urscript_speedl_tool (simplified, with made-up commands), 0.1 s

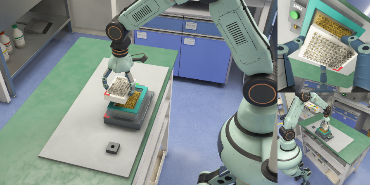R -75 768 967, -1 100 0, -34 0 -94, 94, tips 0 -55 147, 48 26 146, -48 26 147. Base. Camera 901, -1 64 77, 100 1 0

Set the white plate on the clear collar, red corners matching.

speedl(in_tool([0.066, -0.019, 0.034, 0.00, 0.02, -0.12]), a=5)
rq_move(113)
set_thumb([0.000, 0.000, 0.000])
set_index([0.000, 0.000, 0.000])
set_middle([0.002, 0.012, 0.000])
set_base([0.000, 0.000, 0.00])
